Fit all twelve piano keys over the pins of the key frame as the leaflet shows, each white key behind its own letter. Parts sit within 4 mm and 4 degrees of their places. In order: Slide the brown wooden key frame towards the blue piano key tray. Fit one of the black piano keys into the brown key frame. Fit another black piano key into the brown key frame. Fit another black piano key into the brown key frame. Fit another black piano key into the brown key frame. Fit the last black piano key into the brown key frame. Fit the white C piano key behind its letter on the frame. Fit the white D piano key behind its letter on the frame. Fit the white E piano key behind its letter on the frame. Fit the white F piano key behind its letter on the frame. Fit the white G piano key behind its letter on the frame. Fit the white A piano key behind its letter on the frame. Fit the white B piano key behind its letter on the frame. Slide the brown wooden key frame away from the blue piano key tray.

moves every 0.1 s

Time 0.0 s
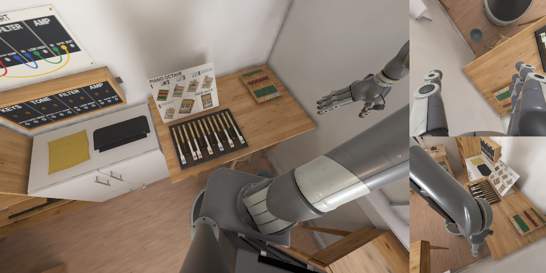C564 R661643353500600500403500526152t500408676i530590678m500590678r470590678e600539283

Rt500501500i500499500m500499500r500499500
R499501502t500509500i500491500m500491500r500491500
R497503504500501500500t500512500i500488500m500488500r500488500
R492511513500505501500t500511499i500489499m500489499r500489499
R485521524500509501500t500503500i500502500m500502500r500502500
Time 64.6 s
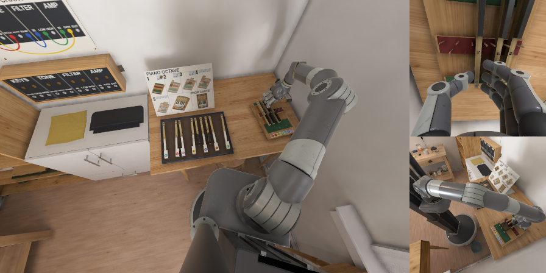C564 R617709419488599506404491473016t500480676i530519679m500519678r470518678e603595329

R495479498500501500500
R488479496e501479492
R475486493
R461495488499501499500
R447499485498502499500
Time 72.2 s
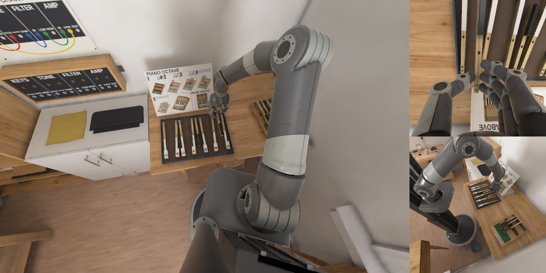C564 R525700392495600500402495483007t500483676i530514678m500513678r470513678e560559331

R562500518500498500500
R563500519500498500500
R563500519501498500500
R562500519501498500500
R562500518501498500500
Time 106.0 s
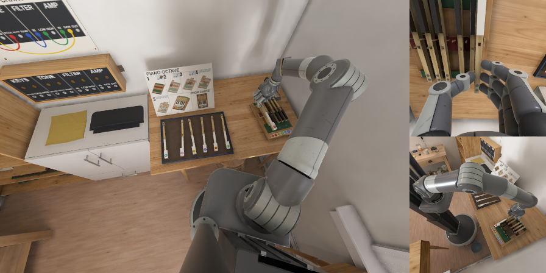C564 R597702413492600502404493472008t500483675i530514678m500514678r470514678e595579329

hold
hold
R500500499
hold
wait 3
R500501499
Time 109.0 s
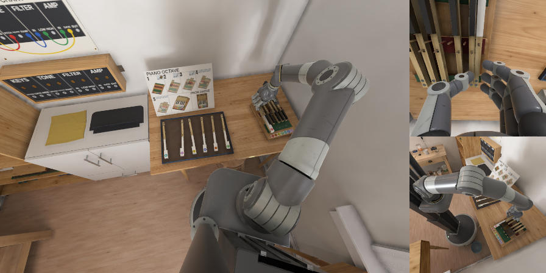C564 R597708413491599507404494472015t500480676i530518678m500518678r470518678e597581329

Rt500499500r500501500
hold
R500499500
R500493500
R498486499
R489484496500501500500
R478487493499502500500
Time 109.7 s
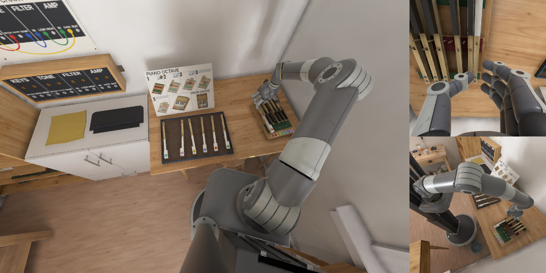C564 R595704412491599507404494473016t500479676i530518678m500518678r470518678e596577327

R462492488499503499500
R448497483498504499500
R438500480498504500500
R435500480498504500500
R435500479497505499500
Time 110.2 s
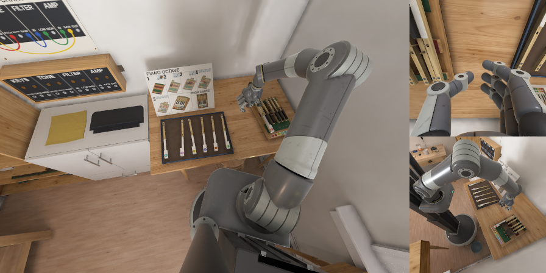C564 R566702403493600505402494480016t500479676i530518678m500518678r470518678e583565329

R434500478497505499500
R433500479498505500500
R435500479498504500500
R438504480497504500500
R442510481498504500500
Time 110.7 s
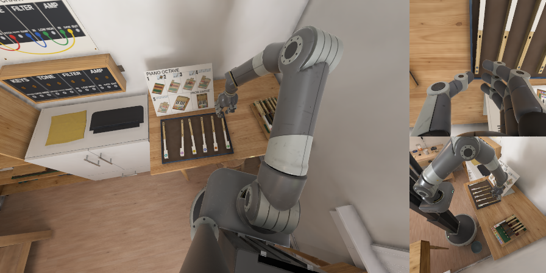C564 R531702392494600501401495489016t500479676i530518678m500518678r470518678e561559332

R456518486498503500500
R472523491499502500500
R487519495
R495511498500500500500
R499505499
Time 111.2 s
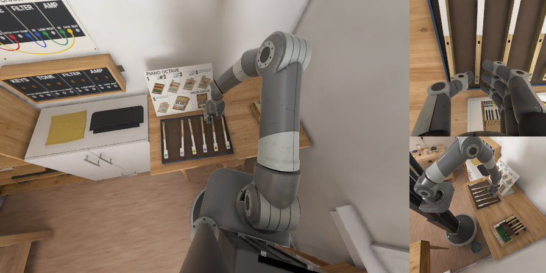C564 R516712387495600500400495493016t500479676i530518678m500518678r470519678e551564336

hold
hold
hold
hold
R500501500
R500504500
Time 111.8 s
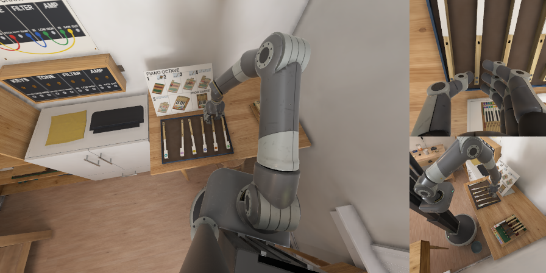C564 R516712387495600500400495493016t500479676i530518678m500518678r470519678e551564336

R500509500
R500512500
R500514500
R500513499
R500509499
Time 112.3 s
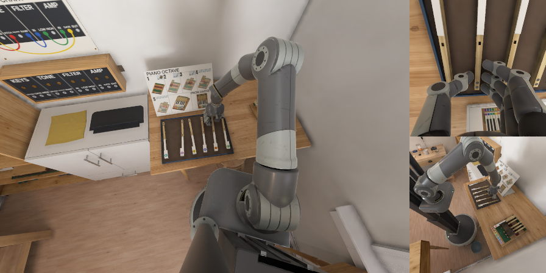C564 R516719387495600500400495493016t500479676i530518678m500518678r470519678e550569339

R500506500
hold
hold
Rt500504500i500496500m500495500r500496500
Ri500495500
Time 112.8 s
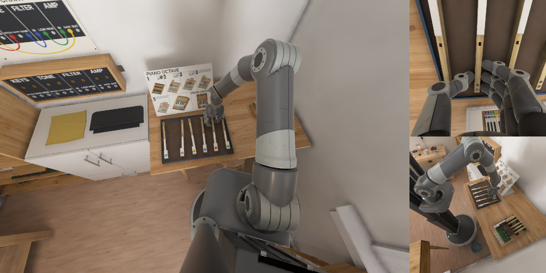C564 R516720388495600500400495493013t500481676i530517678m500517678r470517678e549570339

Rt500505500m500495500r500495500
Rt500499500i500499500m500499500r500495500
Rt500501500i500499500m500498500r500499500
Rt500505498i500497499m500496499r500498499
Rt500511496i500495498m500494498r500497498
Rt500514494i500493497m500493497r500495497
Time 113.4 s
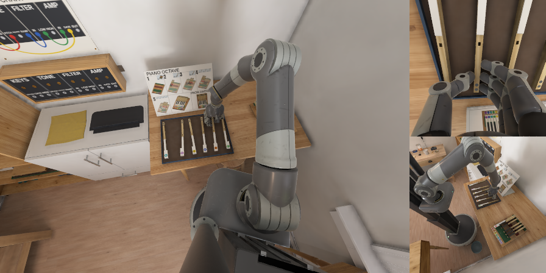C564 R516720387495600500400495493008t500482676i530514678m500514679r470514678e549570339

Rt500513495r500495498
Rm500493497r500494498
Ri500493498
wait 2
R500495500
R501487500
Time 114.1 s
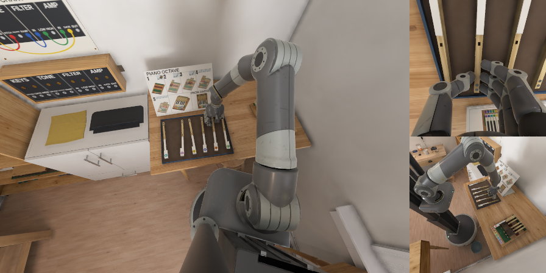C564 R516719387495600500400495493008t500483675i530514678m500514678r470514678e550569339

R502472500
R506460501
R517459505500499500500
R530468509500498500500
R543482514499497501500
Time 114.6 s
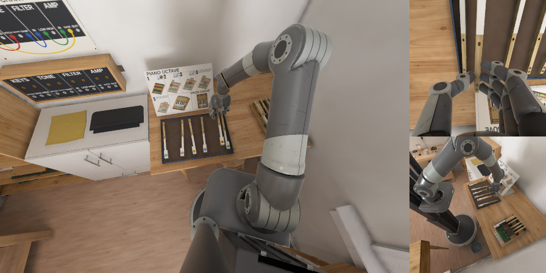C564 R526700391495600501401495491008t500483675i530514678m500514678r470514678e557558332

R554493518500496501500
R560499520500496501500
R561500519500496501500
R561500519501496500500
R561500520501496500500
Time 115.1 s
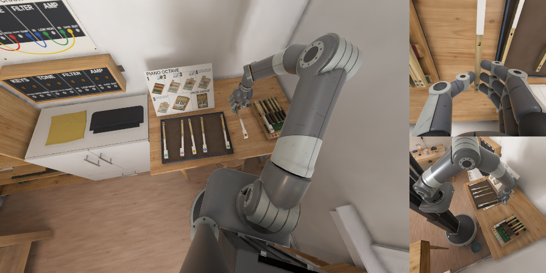C564 R559700401493600501402494482008t500483675i530514678m500514678r470514678e576562330

R561500520501497500500
R561500520501497501500
R561500520501496501500
R560500519501496500500
R553500517501496500500
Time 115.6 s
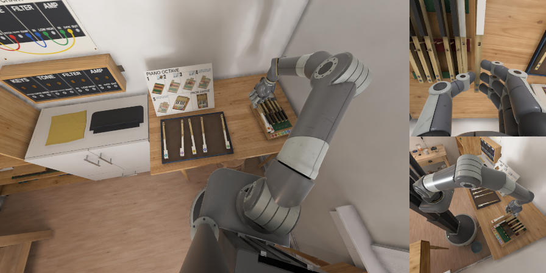C564 R592700411492600501403492475008t500483675i530514678m500514678r470514678e592574329

R544501514501497500500
R530504510
R516506506501499499500
R506507502
R502506500
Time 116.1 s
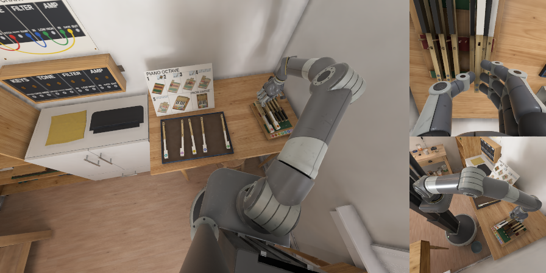C564 R604702415492600502404493472008t500483675i530514678m500514678r470514678e597582330

hold
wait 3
R500500500
hold
hold
R499500500
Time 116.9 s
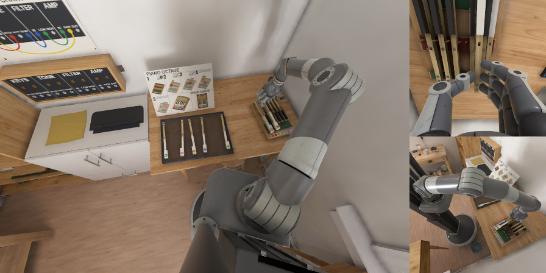C564 R604703415492600502404493473008t500483675i530514678m500514678r470514678e597583330

R499501501500500499500
R499503501
R499505500
R500508499
R500509499501500500500
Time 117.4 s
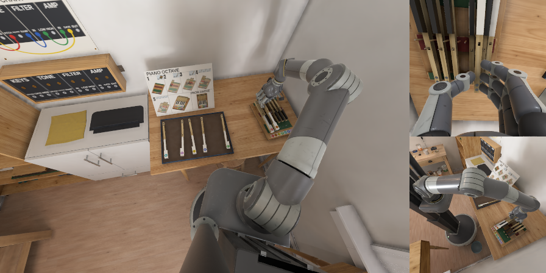C564 R603705415493600502404494473008t500483675i530514678m500514678r470514678e597584331

R500507500502500500500
R500505499503500501500
R500503499503500501500
R501502499
R500500500501500500500
